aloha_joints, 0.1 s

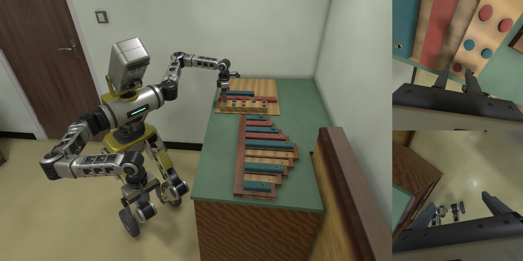R joints 101 42 -91 85 -82 97 -137, 502 -229 899, 0 0 -100, 0 -100 0, 110. L joints 77 136 -80 112 -81 88 27, 109 577 854, 0 0 -100, 77 -63 0, 37. Torso joints 269. Base. Camera 1097 -426 1652, -64 49 -60, 65 76 -7
[1.353, 2.380, -1.396, 1.950, -1.417, 1.533, 0.467, 0.33, 1.765, 0.738, -1.585, 1.477, -1.438, 1.700, -2.395, 1.00, 0.269, 0.000, 0.000, 0.000]

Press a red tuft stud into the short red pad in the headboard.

[1.357, 2.380, -1.427, 1.955, -1.430, 1.505, 0.468, 0.33, 1.765, 0.738, -1.585, 1.477, -1.438, 1.700, -2.395, 1.00, 0.269, 0.000, 0.000, 0.000]
